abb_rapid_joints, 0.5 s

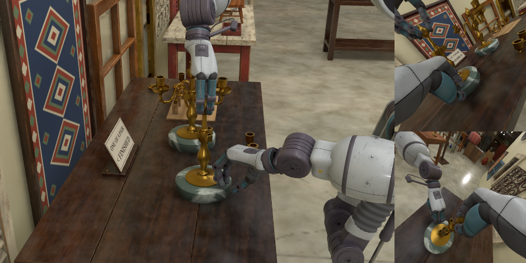R joints 97 18 -99 103 93 -45 -16, 506 218 257, 0 -1 -100, -14 99 -1, 19, tips 22 38 153, 31 78 154, 6 78 154. L joints -20 34 2 124 49 -31 -23, 429 261 48, 35 -18 -92, -81 45 -39, 14, tips 21 -41 153, 30 -75 155, 6 -76 155. Torso joints 549. Camera 371 1400 741, 12 -90 -43, -99 -14 1
T_ROB_R: MoveAbsJ [96.7,17.6,-99.4,103.4,93.0,-45.2,-16.2], vmax, fine, tool0;
T_ROB_R: g_MoveTo 19.3;
T_ROB_R: Set_thumb [21.5,38.0,152.7];
T_ROB_R: Set_index [30.5,77.6,154.3];
T_ROB_R: Set_middle [5.9,77.9,153.9];
T_ROB_L: MoveAbsJ [-20.3,34.4,2.2,124.5,49.3,-30.8,-23.1], vmax, fine, tool0;
T_ROB_L: g_MoveTo 13.8;
T_ROB_L: Set_thumb [21.3,-41.0,153.3];
T_ROB_L: Set_index [30.0,-74.9,154.7];
T_ROB_L: Set_middle [6.0,-75.6,154.7];
Set_torso [548.5];

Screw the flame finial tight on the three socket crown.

T_ROB_R: MoveAbsJ [94.2,18.2,-97.6,113.6,53.9,-56.2,45.6], vmax, fine, tool0;
T_ROB_R: g_MoveTo 4.6;
T_ROB_R: Set_thumb [23.2,56.8,146.9];
T_ROB_R: Set_index [29.2,64.2,149.3];
T_ROB_R: Set_middle [5.7,71.6,151.9];
T_ROB_L: MoveAbsJ [-19.7,34.3,1.7,123.6,49.3,-31.7,-22.9], vmax, fine, tool0;
T_ROB_L: g_MoveTo 12.5;
T_ROB_L: Set_thumb [21.3,-40.8,153.1];
T_ROB_L: Set_index [30.0,-75.6,154.7];
T_ROB_L: Set_middle [6.0,-72.6,154.7];
Set_torso [547.5];
